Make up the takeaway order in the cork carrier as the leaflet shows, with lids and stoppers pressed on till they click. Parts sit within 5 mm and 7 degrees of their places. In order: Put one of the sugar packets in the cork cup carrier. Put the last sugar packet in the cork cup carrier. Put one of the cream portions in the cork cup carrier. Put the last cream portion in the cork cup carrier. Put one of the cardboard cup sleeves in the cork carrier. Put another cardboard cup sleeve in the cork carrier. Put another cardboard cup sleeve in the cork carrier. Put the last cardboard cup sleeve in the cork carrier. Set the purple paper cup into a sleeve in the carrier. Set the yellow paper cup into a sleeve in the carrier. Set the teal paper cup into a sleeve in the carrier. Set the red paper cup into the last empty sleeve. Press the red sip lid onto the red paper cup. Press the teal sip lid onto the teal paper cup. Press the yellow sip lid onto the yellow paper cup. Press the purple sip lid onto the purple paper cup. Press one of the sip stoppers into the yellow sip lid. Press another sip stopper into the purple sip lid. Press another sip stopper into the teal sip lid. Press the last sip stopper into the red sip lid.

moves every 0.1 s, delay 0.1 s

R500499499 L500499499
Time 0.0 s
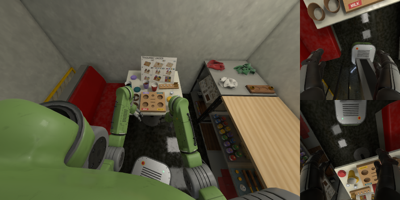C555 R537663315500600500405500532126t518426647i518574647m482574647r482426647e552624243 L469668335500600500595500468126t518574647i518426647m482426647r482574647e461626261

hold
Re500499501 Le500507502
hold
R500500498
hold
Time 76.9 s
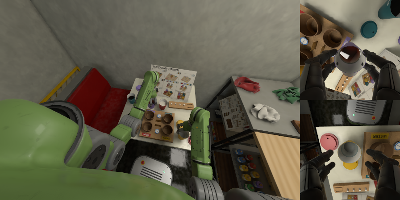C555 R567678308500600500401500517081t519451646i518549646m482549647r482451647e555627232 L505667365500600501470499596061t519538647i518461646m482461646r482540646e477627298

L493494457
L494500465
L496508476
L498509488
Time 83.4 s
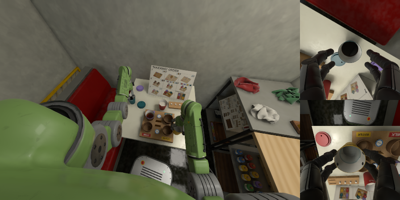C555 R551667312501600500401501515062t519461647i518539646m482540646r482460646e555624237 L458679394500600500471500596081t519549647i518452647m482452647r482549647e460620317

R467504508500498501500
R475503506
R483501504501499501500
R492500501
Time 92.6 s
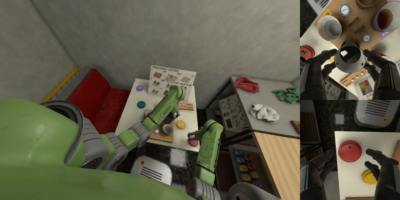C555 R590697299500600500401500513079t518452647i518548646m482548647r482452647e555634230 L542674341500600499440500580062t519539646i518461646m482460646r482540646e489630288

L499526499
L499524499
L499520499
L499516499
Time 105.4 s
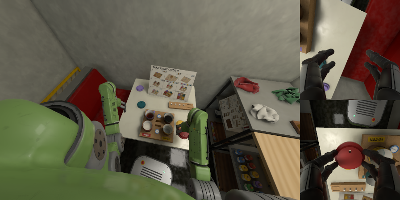C555 R561678307501600500401501513060t518463646i518539647m482539647r482459647e555630231 L440674349500600500401500484079t519547647i518452647m482452647r482548647e457635278

R438500515
R437499515
R438500515
R438499516e483497527
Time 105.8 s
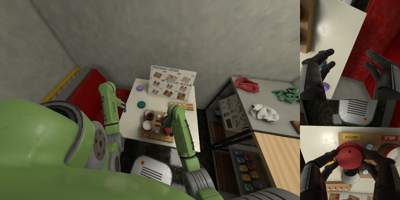C555 R535678314501600500401501513060t518463646i518539647m482539647r482459647e553632239 L440674349500600500401500484079t519547647i518452647m482452647r482548647e457635278

R438499516e479494529
R439499515
R443499513
R455498510
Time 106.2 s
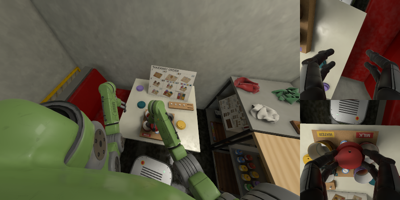C555 R510678320501600500401501513060t518463646i518539647m482539647r482459647e544630251 L440674349500600500401500484079t519547647i518452647m482452647r482548647e457635277

R469499507
R484499503
hold
hold
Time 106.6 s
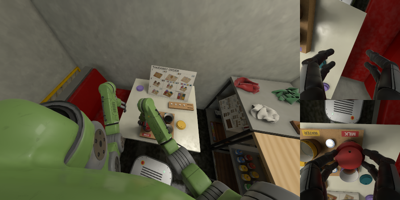C555 R499678323500600500401501513060t518463646i518539647m482539647r482459647e537628258 L440674349500600500401500484079t519547647i518452647m482452647r482548647e457635277

hold
R501506500
R501513501
R501514500
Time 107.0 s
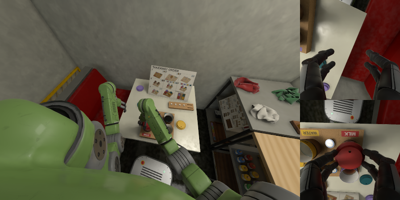C555 R499680323500600500401500513060t518463646i518539647m482539647r482459647e537628258 L440674349500600500401500484079t519547647i518452647m482452647r482548647e457635277

R501511499
R501508498
R501506498
R501506499
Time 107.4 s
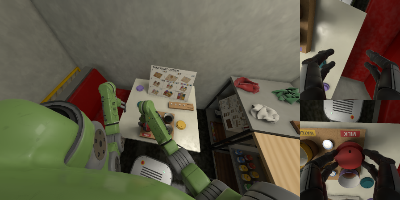C555 R499684323500600500401500513060t518463646i518539647m482539647r482459647e538630257 L440674349500600500401500484079t519547647i518452647m482452647r482548647e457635277

R501507499
hold
hold
R501506499
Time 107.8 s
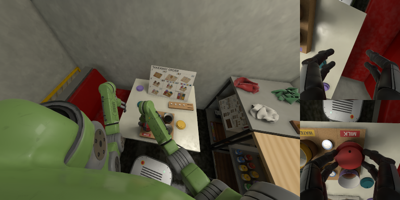C555 R498685324500600500401500513060t518463646i518539647m482539647r482459647e537630258 L440674349500600500401500484079t519547647i518452647m482452647r482548647e457635278

hold
Ri500479496m500480496r500522496
R501504499t500508499i500485498m500486498r500517498
R501502499t501500500i500496500m500497500r500506500
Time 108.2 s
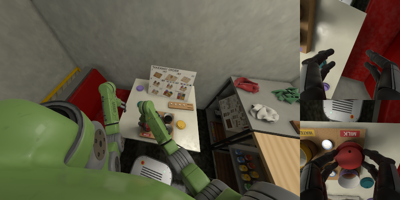C555 R498685324500600500401500513060t518462646i518539646m482539646r482459647e537630258 L440674349500600500401500484079t519547647i518452647m482452647r482548647e457635278

R501501499t500494500i500504500m500504500r500498500
Rt500493500i500505500m500506500r500497500 L502500501
R501499498t500492500i500506500m500507500r500496500 L509503506
R502495498t500495500i500506500m500506500r500496500 L518508513
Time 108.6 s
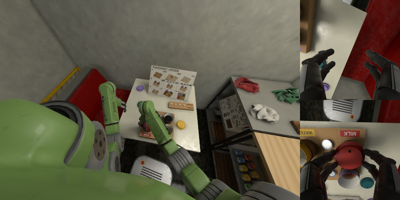C555 R499685324500600500401500513068t518458646i518542647m482542647r482458647e538630257 L441674350500600500401500484079t519547647i518452647m482452647r482548647e457635278

R507487499500498500500t500498500i500502500m500502500 L528514522
R515480500500496500500t500498500i500503500m500502500r500497500 L536518530
R534482500500491500500t500498500i500503500m500503500r500497500 L540520534
R552487500500485500500r500497500 L542521535
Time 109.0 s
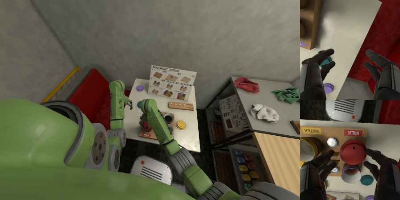C555 R503679324500600500400500509076t519454646i518546647m482546647r482454647e539629257 L453681360500600499401500484079t519548647i518452647m482452647r482548647e459637284

R562493500500482500500m500502500 L543521536
R565496501500481499500 L543521536
R566498501499481499500 L541521534
R565498501499481499500 L538519531
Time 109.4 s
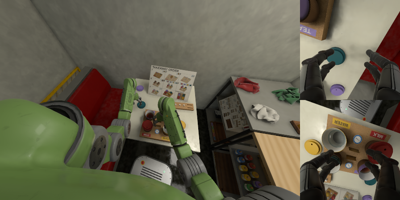C555 R528676325499600501401499483079t519452646i518548647m482548647r482452647e547629252 L470691376499600499401499484079t519548647i518452647m482452647r482548647e463634298

R565498500500480499500 L530515525
R565498500500480499500 L520509517
R566498500500481498500 L510504508
R566498500500481498500e515489505 Le501499503
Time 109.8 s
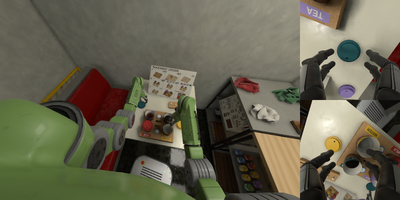C555 R555675325499600500410499456079t519452646i518548647m482548647r482452647e554627249 L481697385500600499401499484079t519548647i518452647m482452647r482548647e469629309

R566498501500481499500
R565498501500481499500
R564498501501481499500 L500500499
R560497501501482499500
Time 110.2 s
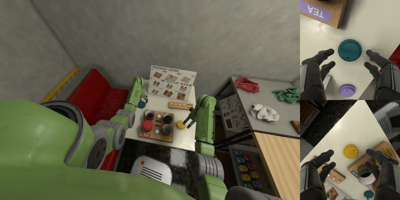C555 R582675326499600500425499433079t519452646i518548647m482548647r482452647e561623252 L481697386500600500401500484079t519548647i518452647m482452647r482548647e469629309

R548498501500486499500
R534498500500490499500
R517499499
R506499499
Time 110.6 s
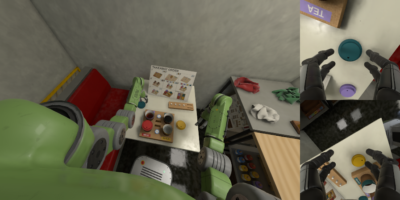C555 R600674327499600500439499421079t519452646i518548647m482548647r482452647e568620257 L481697385500600500401500484079t519548647i518452647m482452647r482548647e469629309

hold
R500499499500500499500
hold
hold
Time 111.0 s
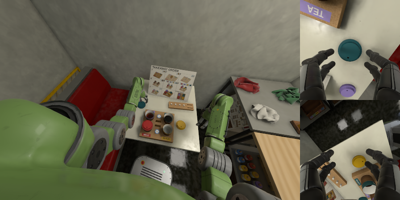C555 R601674327500600500439500421079t519452646i518548647m482548647r482452647e568620257 L481697385500600500401500484079t519548647i518452647m482452647r482548647e469629309

L501509499
L501519498
L500523498
L500519499t500498500i500502500m500502500r500498500
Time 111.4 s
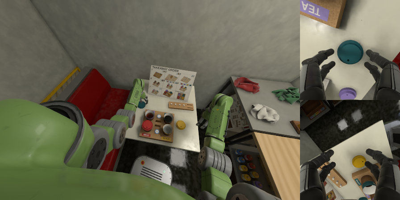C555 R601674327500600500439500421079t519452646i518548647m482548647r482452647e568620257 L481702385500600500401500484079t519548647i518452647m482452647r482548647e469629310

L500513499t500492500i500508500m500508500r500492500
L499509498t500489500i500511500m500512500r500489500
Lt500490500i500512500m500512500r500489500
Lt500497499i500505499m500505499r500495499
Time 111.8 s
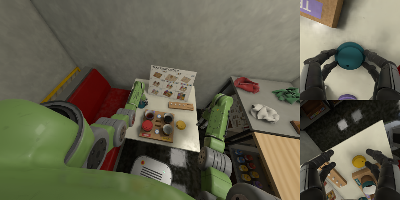C555 R601674327500600500439500421079t519452646i518548647m482548647r482452647e568620257 L481708385500600500401500484066t519541647i518459647m482459647r482542647e469628311

Lt500493498i500511498m500512498r500488498
Lt500493499i500512498m500512498r500486498
Lt500492499i500514498m500513498r500485498
Lt500491499i500515498m500515498r500483498
L500500498t500490499i500517498m500516498r500482498
L503491497500504500500t500489498i500518497m500518497r500480497
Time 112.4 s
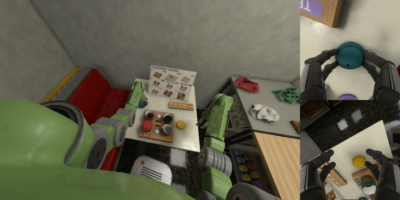C555 R601674327500600500439500421079t519452646i518548647m482548647r482452647e568620257 L481707386500600500401500484060t519537646i518461646m482461646r482541647e469628311

L507481495500510500500t500488498i500519497m500519497r500479497
L516476493500520500500t500487498i500521496m500521496r500477496
L523479489500528500500
L526482488500533500500
